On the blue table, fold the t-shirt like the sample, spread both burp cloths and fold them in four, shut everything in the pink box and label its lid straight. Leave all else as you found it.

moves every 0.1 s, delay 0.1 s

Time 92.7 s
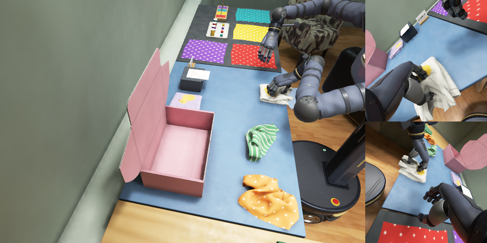C547 R617674531500600500457500410040t515519624i521574625m504575625r488575622l472577609e697625583 L620691478500600500597500477039t516480624i521428625m504423625r487431622l472429609e612644398

L503501499
hold
L500502499
Lt500501500
hold
hold
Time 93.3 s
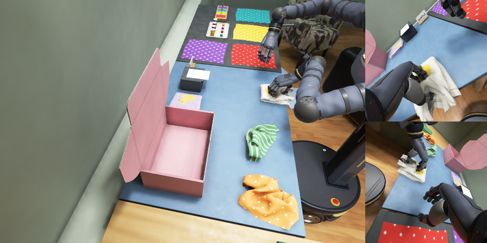C547 R617674531500600500457500410040t515519624i521574625m504575625r488575622l472577609e697625583 L621691477500600500597500477040t515481624i521428625m504423625r487431621l472429609e612644398

hold
L501501500
L503501499499500498500t500500501i500499501r500498500l500498500
L506501498499500497500i500498501r500495500l500495500
L508501498499500497500i500497500m500501500r500494500l500494500
L508501498499500496500r500495500
L508501498499500496500t500501500m499502501
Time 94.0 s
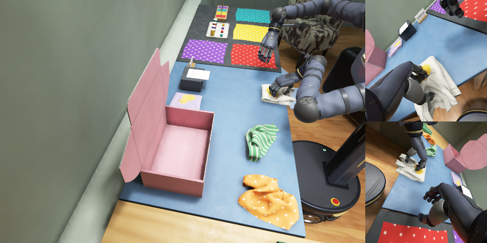C547 R617674531500600500457500410040t515519624i521574625m504575625r488575622l472577609e697625583 L623691477503600499597497477042t515481625i521425626m504423625r487426621l472424609e612645398

L508501497499500496500r500498500l500499500
L507501497499500496500
L506501498499500496500m500502500
L504501499
L502501499i501500500
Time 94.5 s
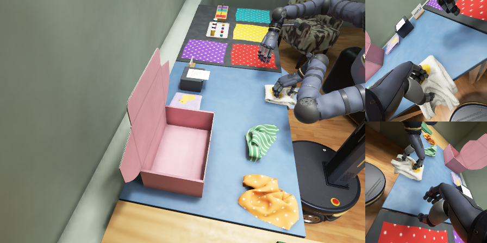C547 R617674531500600500457500410040t515519624i521574625m504575625r488575622l472577609e697625583 L627691476509600498597491477043t515482625i521424625m504424626r487423621l472422609e613646398

hold
Lm500502499
Lr500501500
L501492500
L502479499e495489504
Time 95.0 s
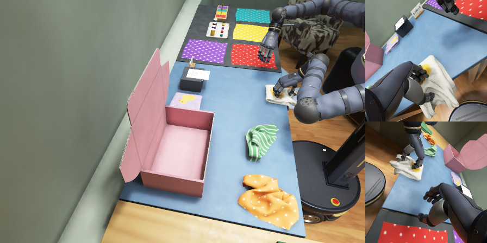C547 R617674531500600500457500410040t515519624i521574625m504575625r488575622l472577609e697625583 L628690476510599497597490477042t515482625i521425625m504425625r487424621l472422609e613646398

L501470499e489475505
L500468499500502501500i499500500m500499500e485462505
L497468496501504503500e484455499
L493470491501505504500e486452491
L489471486501506504500e489453481
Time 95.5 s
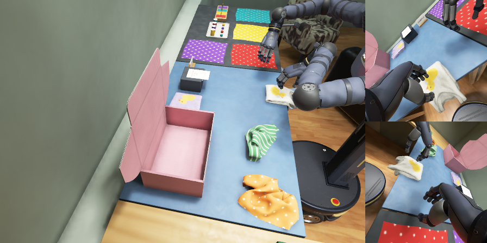C547 R617674531500600500457500410040t515519624i521574625m504575625r488575622l472577609e697625583 L628675474507600498596493473042t515482625i521424625m504425625r487424621l472422609e607631400

L485473482502506505500e494461473
L487480484502505504500e498476474
L493490492
hold
hold
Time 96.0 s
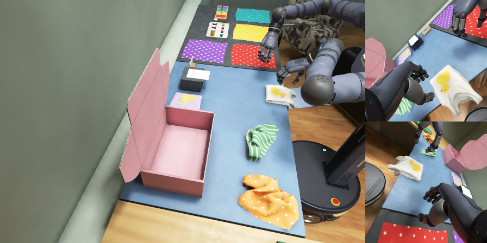C547 R617674531500600500457500410040t515519624i521574625m504575625r488575622l472577609e697625583 L622664468501600500594500466042t515482625i521424625m504425625r487424621l472422609e604615389

hold
hold
hold
hold
B500500496
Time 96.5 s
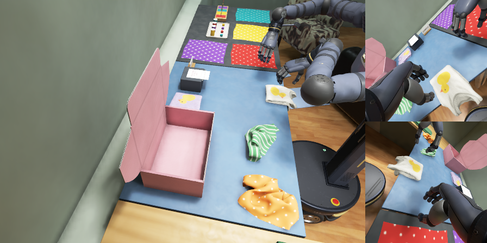C547 R617674531500600500457500410040t515519624i521574625m504575625r488575622l472577609e697625583 L622664468501600500594499466042t515482625i521424625m504425625r487424621l472422609e604615389

B499500489
B499500479
B499500470
R501500501 B498500462
R501500501 L501500501 B497500455
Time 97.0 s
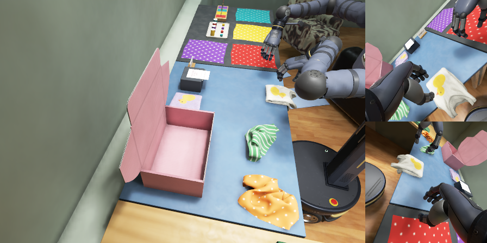C547 R624674538500600500451500413040t515519624i521574625m504575625r488575622l472577609e705625584 L624665474501600500591499459042t515482625i521424625m504425625r487424621l472422609e601615395

B497500447
R501499500 B497500440
B497500435
R501500501 B496500430
L500500500500501500500 B496500426
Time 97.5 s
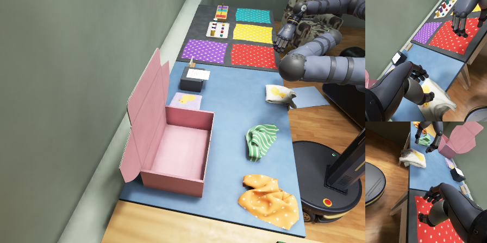C547 R648674556500600500433500426040t515519624i521574625m504575625r488575622l472577609e736624583 L634665493501600500580499440042t515482625i521424625m504425625r487424621l472422609e595615420

B496500422
B496500419
B495500418
B495500418
L501499500 B496500418
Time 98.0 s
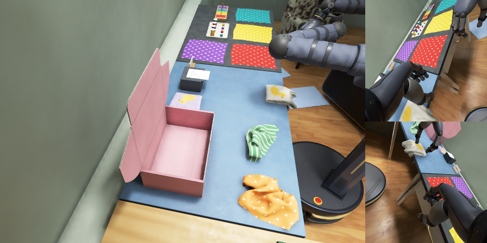C547 R686674570500600500414500449040t515519624i521574625m504575625r488575622l472577609e778624570 L655665515501600500558499419042t515482625i521424625m504425625r487424621l472422609e595615455

B496500419
B496500421
B496500425
B496500429
L499500499 B496500435
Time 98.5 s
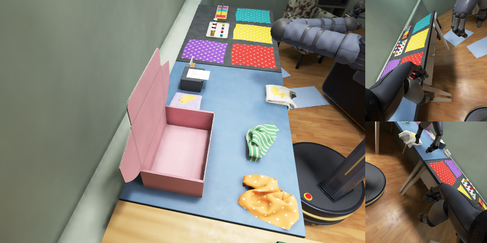C547 R726674573500600500403500476040t515519624i521574625m504575625r488575622l472577609e814624546 L680664529501600499532499405042t515482625i521424625m504425625r487424621l472422609e606615490

B497500441
R499500500 B497500448
B497500455
B498500462
R499499500 B498500470
